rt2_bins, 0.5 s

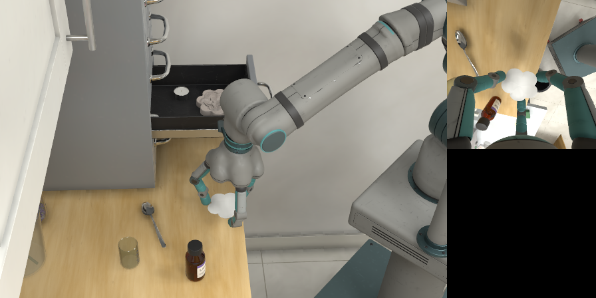R 316 475 79, 8 5 -100, -88 -46 -9, 71, tips 0 -48 179, 39 22 179, -39 22 179. Camera -288 1202 1092, 48 -57 -67, -75 -66 2

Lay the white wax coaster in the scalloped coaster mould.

0 156 110 186 126 132 56 177 128 128 128 128 128 128 128 128 128
